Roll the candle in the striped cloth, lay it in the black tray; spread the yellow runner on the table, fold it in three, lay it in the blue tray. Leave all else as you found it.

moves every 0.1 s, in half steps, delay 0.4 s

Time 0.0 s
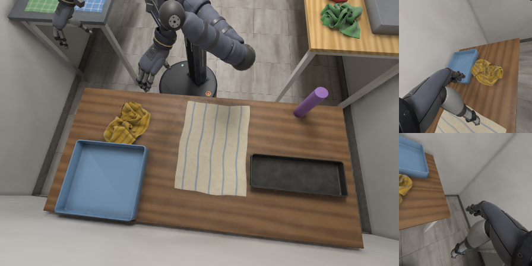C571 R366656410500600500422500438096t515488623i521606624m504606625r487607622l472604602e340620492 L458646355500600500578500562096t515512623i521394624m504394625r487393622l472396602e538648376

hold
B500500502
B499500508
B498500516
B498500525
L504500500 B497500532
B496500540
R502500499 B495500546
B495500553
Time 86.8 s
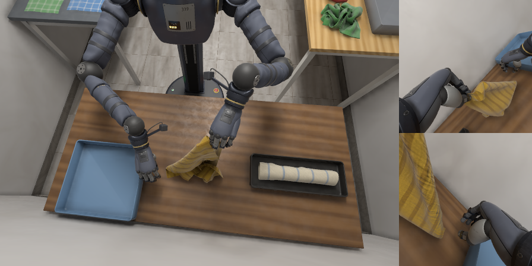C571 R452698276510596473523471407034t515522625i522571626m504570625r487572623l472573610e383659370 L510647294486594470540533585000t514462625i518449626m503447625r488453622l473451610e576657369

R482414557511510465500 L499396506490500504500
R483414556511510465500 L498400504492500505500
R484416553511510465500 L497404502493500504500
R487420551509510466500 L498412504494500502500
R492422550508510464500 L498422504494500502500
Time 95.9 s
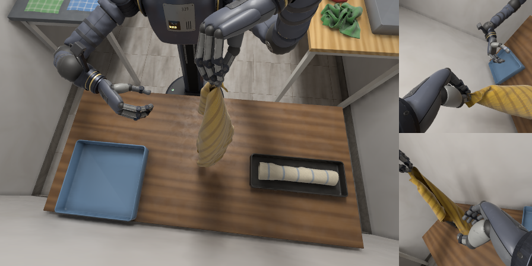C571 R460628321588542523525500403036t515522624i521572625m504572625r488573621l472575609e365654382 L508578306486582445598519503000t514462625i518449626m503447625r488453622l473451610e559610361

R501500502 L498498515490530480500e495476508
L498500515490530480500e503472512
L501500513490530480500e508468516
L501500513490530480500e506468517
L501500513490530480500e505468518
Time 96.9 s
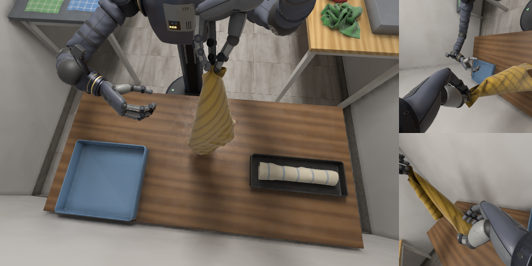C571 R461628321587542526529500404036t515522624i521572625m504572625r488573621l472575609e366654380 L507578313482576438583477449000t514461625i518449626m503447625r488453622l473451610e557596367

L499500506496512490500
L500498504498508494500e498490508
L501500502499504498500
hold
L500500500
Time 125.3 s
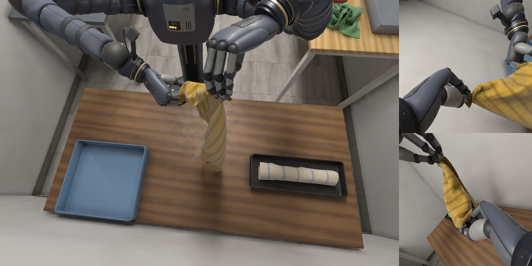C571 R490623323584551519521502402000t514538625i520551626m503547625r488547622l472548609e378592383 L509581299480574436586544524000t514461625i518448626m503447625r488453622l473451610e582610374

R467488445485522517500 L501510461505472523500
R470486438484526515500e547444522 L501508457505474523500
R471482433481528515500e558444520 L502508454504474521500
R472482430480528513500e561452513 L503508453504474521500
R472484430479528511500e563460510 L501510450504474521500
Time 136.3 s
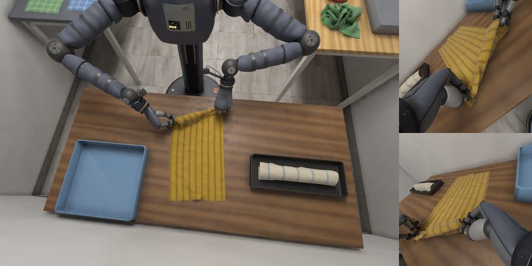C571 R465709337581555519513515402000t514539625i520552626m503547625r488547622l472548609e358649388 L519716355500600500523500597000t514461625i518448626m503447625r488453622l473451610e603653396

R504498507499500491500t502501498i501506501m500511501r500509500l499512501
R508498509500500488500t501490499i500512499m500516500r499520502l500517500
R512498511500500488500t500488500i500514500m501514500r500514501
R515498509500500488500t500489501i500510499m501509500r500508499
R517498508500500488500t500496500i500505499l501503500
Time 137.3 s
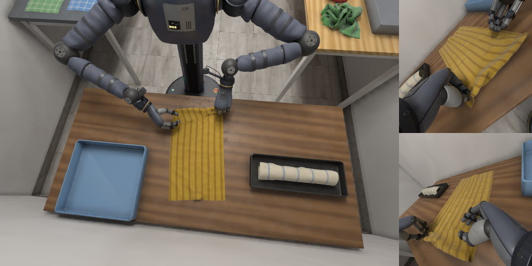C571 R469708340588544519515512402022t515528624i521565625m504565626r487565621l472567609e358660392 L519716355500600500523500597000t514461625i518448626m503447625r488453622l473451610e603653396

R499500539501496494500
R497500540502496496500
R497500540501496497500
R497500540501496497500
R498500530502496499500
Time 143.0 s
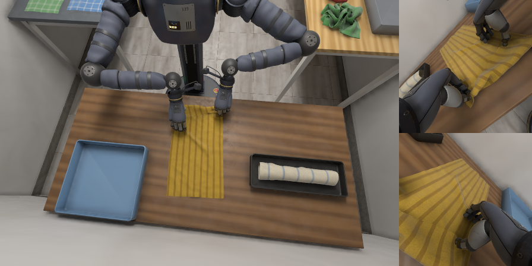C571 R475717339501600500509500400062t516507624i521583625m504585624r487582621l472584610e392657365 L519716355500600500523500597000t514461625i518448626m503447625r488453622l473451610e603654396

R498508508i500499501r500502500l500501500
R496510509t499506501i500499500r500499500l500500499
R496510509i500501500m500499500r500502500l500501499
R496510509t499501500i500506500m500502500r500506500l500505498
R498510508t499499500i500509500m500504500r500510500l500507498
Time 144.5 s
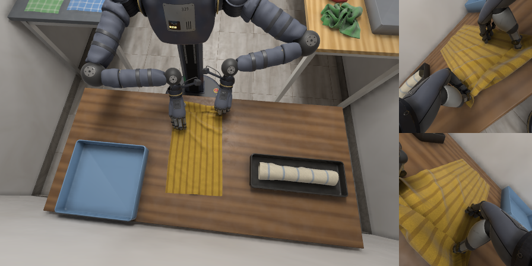C571 R475717344500600500508500400094t514492624i521601626m504601625r487601622l472600605e392657365 L519716355500600500523500597000t514461625i518448626m503447625r488453622l473451610e603653396

R497506507t501505503l500501499
Rt501507504m500500501
Rt499505502m500497501
Rt499505501m500495501
Rt499505501m500494501
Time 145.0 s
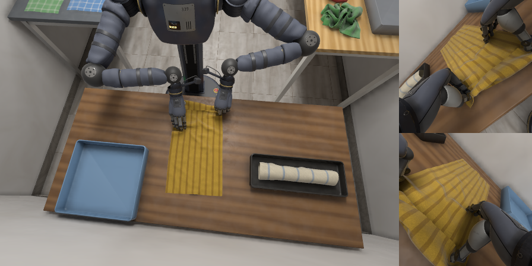C571 R475718346500600499509499400096t516482621i521606624m504614624r487607622l472601604e392658365 L519716355500600500523500597000t514461625i518448626m503447625r488453622l473451610e603654396

R498506501m500493501
Rt500504501m500492501
Rm500491502
Rm500491502
Rt500504501
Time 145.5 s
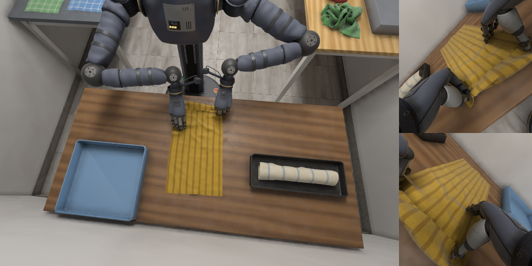C571 R475717346500600499509499400096t515487622i521606624m504612624r487607622l472601604e392658365 L519716355500600500523500597000t514461625i518448626m503447625r488453622l473451610e603653396

Rm500492502
Rt500504501
Rm500492502
Rt501504501
hold
Rt501504501m499493502
Rt501503500
Rt500501500
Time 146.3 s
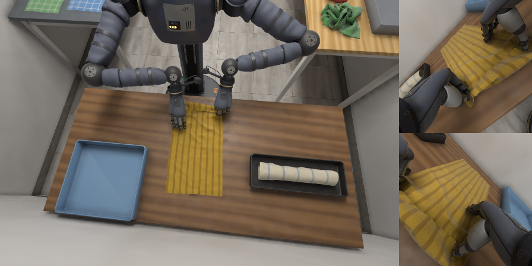C571 R475717346500600498509498400096t515492623i521606624m504606626r487607622l472601604e392658365 L519716355500600500523500597000t514461625i518448626m503447625r488453622l473451610e603653396

Rm500494501
hold
Rt501501500
Rm500495501
hold
Rt500502501
Rm500495501
hold
Rt500501500
hold
Rm500496501
hold
Rt501500500
hold
Rt501501500
hold
hold
Rt500501501
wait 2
Rm500497500
Rt500500499
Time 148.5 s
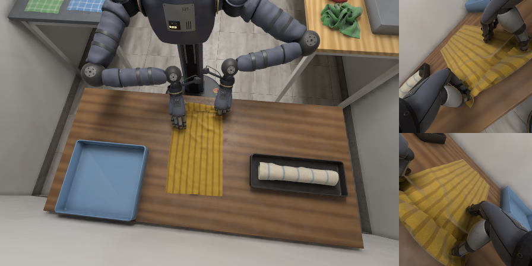C571 R475717346500600498509498400096t516492623i521606624m504606625r487607622l472602604e392658365 L519716355500600500523500597000t514461625i518448626m503447625r488453622l473451610e603653396

hold
hold
Rt501501501
hold
Rm500497502
hold
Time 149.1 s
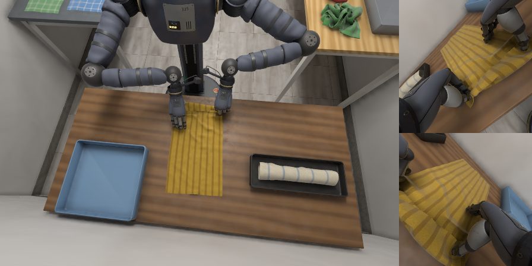C571 R475717346500600499509499400096t515492623i521606624m504606625r487607622l472602603e392658365 L519716355500600500523500597000t514461625i518448626m503447625r488453622l473451610e603653396

Rt500502501i500499501m500495502r500499500l500499500
R499504503t500505501i500495501m500494500r500495500l500495502
R498496504i500494501m500495500
R498484504i500493501m500495500r500495500
R499466503t499501500m500495500r500495500
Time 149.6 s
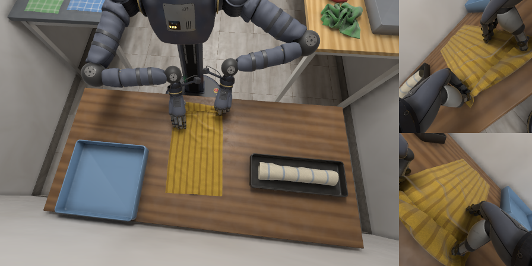C571 R475717346500600499509499400096t516493624i521606624m504606626r487607622l472602604e392658365 L519716355500600500523500597000t514461625i518448626m503447625r488453622l473451610e603653396

R500464504t499504501m500499500r500493500l499501500
R500472504t500512501i500495501m500498500
R499484503t500502500i500499500r500496500l499500500
Rt500504500i500497500m500497500r500502500l500503499
Rt500492499i500502499m500499500
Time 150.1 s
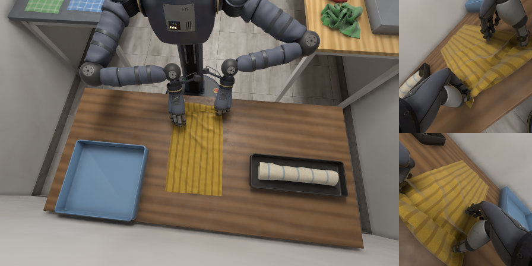C571 R475712347500600500509500400085t515498625i521597626m504599625r487598622l473594607e392655364 L519716355500600500523500597000t514461625i518448626m503447625r488453622l473451610e603653396

R500500500
hold
Rt500499500i500499500m500499500l500499501
Rt500509500i500490500m500491500r500491500l500492503
R499500498500502500500t500511500i500487500m500488500r500488500l500490503
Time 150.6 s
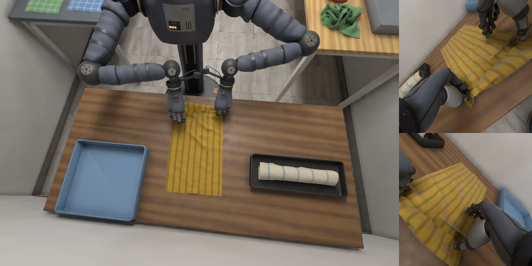C571 R475709347500600500509500400082t515499625i521596625m504597625r487597622l472597606e392654364 L519716355500600500523500597000t514461625i518448626m503447625r488453622l473451610e603653396

R498500497t500510500i500488500m500488500r500489500l500491502
R497500495500502500500t500509500i500488500m500488500r500488500l500487500
R494502494500504500500t500510500i500490500m500488500r500488500l500489500
R494502494t500509500i500495500m500495500r500495500l500496500
R494500494500504500500t500503500i500499500m500499500r500495500l500498500
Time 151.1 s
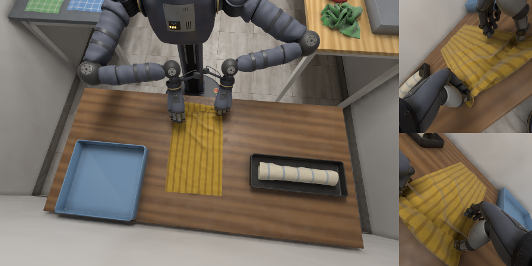C571 R475709347500600500508500400062t515507625i521584625m504586625r487586622l472586609e392654364 L519716355500600500523500597000t514461625i518448626m503447625r488453622l473451610e603653396

R494500494t500503499i500496499m500497499
R494500494500504500500t500503500i500498500m500497500
R493502493500504500500t500506499i500497500m500498500
R495502492500504500500t501514497i500494499m500497499
R496500493500504500500t499500500i500501500m500499500
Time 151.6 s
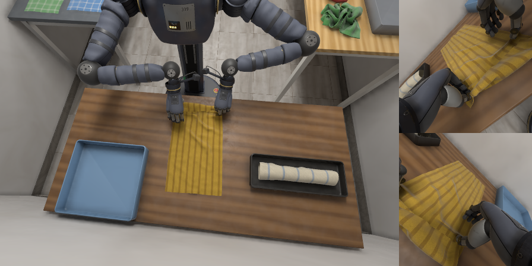C571 R473710345500600500505500400043t515517625i521574625m504576625r487574622l472576609e391654364 L519716355500600500523500597000t514461625i518448626m503447625r488453622l473451610e603653396

R495500496t499496501
R495500496500502500500m500501501
R495500496500502500500m500501500
R498500497500502500500
R499500498
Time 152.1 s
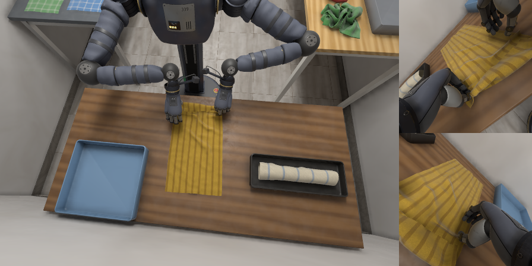C571 R472710344500600500501500400034t515523624i521572625m504573625r487574622l472576609e390654365 L519716355500600500523500597000t514461625i518448626m503447625r488453622l473451610e603653396

hold
hold
R499510498
R499520498
R497532499
R497536499
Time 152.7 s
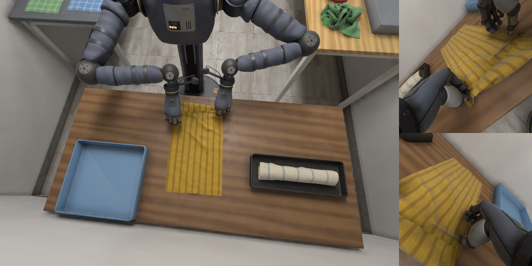C571 R471710343500600500500500400038t515520625i521573625m504573625r487574622l472576609e390654365 L519716355500600500523500597000t514461625i518448626m503447625r488453622l473451610e603653396

R499526498
R499516498t501505500i500497500m500496500r500495500l500496500
R499508498t501506500i500496500m500496500l500495500
R500508496t501506500i500496500m500496500r500494500l500495500
R500510493t501506499i500496500m500496500r500494500l500495500
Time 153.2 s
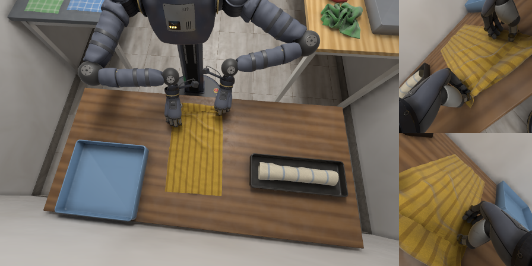C571 R471717342500600500500500400038t514520625i521573625m504573625r487574622l472576609e390657366 L519716355500600500523500597000t514461625i518448626m503447625r488453622l473451610e603653396

R499510491t501506499i500496500m500496500r500494500l500495500
R497508492t501501499i500496500m500496500r500494500l500495500
R497508492i500497500m500496500r500494500l500495500
R498508494i500497501m500496501r500494500l501494500
R498508494t500499501i500497501m500497501r500494500l501494500
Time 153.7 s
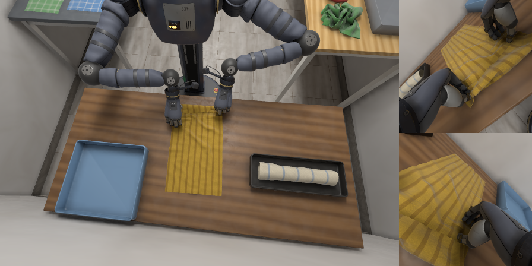C571 R471717341500600500500500400028t515524624i521567625m504566625r487564622l472568609e390657366 L519716355500600500523500597000t514461625i518448626m503447625r488453622l473451610e603653396

R498508494i500497501m500496501r500494500l500494500
R498508494i500496500m500496500r500494500l500495500
R497508492t500501500i500495500m500495500r500494500l500495500
R497510492i500495500m500495500r500494499l500494500
R497510492i500495500m500495500l500494500
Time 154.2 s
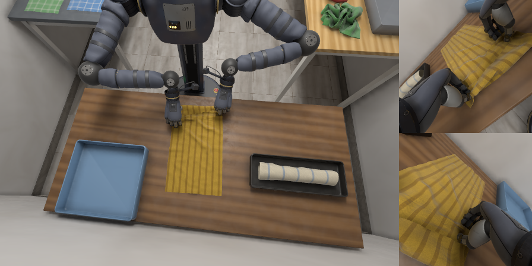C571 R471717340501600500500500400024t515521624i521560625m504560625r487555622l473559609e390657366 L519716355500600500523500597000t514461625i518448626m503447625r488453622l473451610e603653396

R498508494i500495500m500495500l500495500
Ri500495500m500495500
Ri500495499m500495500
R497500499t501511499i500498499m500499500 L499496498
R496490498t501520497i500494498m500498499 L498490497
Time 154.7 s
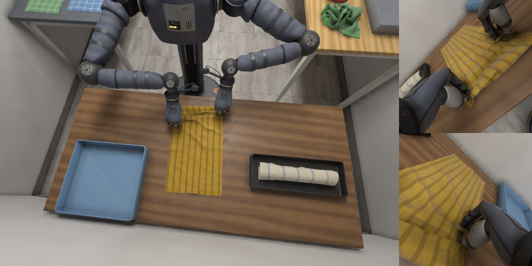C571 R471717338500600500500500400018t515519625i521552625m504552625r487547621l472550610e390656366 L519716355500600500523500597000t514461625i518448626m503447625r488453622l473451610e603654396

R493472493t502526494i499491496m500496498 L497480495
R490454492t502523493i499491496m500494497 L496470493
R489440490498498501500i499489495m500495498 L493460493e496478486
R487432487498496501500m501495498 L490448492503500501500
R485426484497494499500t502520493 L486438490506500498500
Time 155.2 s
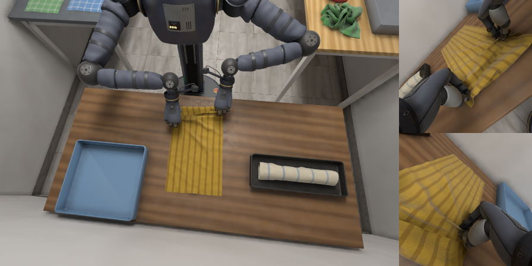C571 R470714337500600500500500400000t515532624i521546624m504547624r487547621l472549610e389654365 L519714354500600500523500597000t514461625i518448626m503447625r488453622l473451610e603653396

R482424483497492499500 L485430488508500497500
R484422482498492501500 L483426487508500497500
R484424482500492500500 L482426490508500497500
R485428484499492498500 L484432489506500498500
R486436485497492499500 L486438490506500498500e487464475
